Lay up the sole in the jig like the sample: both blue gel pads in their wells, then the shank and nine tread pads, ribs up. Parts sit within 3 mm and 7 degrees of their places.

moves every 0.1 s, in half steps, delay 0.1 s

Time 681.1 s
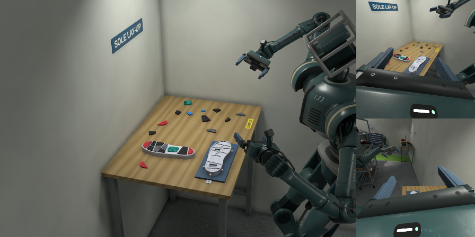C529 R570682696450507413419461543110e666649759 L558704589473507596592531523110e631745531

B513471554
B515468560
B516466562
B515466562
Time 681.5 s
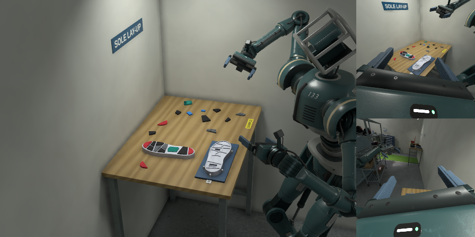C529 R556682693465507407413461530110e643649769 L562704586458507591587531538110e643745539

B514469558
B512472552
B510477543
B507483531
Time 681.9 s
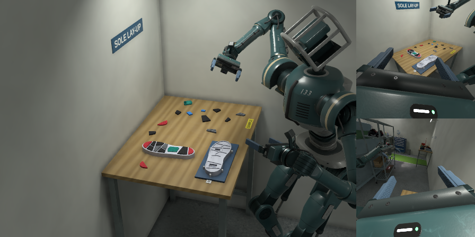C529 R542682687481507402409461515110e614649777 L566704582444507583580531551110e654745550

B505490519
hold
hold
hold
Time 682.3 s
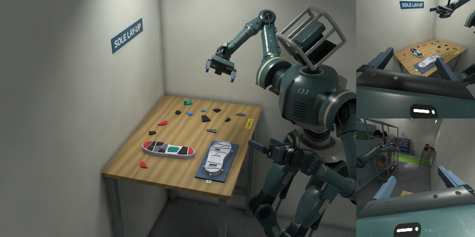C529 R538682685485507401408461511110e603649779 L567704581440507580577531555110e657745555

hold
hold
hold
R501500498
R504502495502496501500
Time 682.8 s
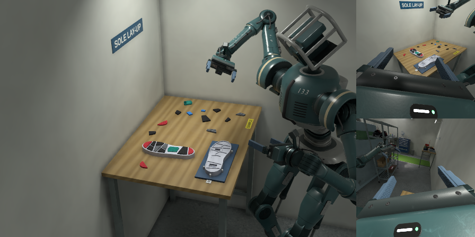C529 R539682685485507401409461511110e604649779 L567704581440507580578531555110e657745555

R509504489502490501500
R514506486504482501500e475508505
R520508483506478502500e468512507
R525510479506472502500e460516511
